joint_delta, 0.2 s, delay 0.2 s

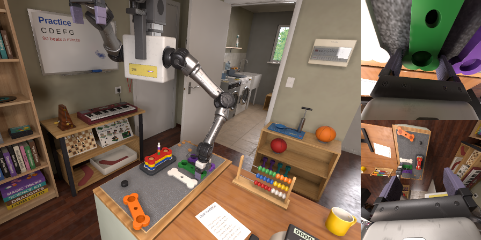R joints 124 -20 -109 20 -51 110 -138, 569 100 818, 0 0 -100, 0 -100 0, 94. L joints -19 53 -28 84 46 -46 -93, 208 488 27, 0 0 -100, -95 31 0, 75. Torso joints 718. Base. Camera 1116 670 763, -86 -33 -39, -38 92 6

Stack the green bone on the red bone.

L439536545616471458637489 B500500500
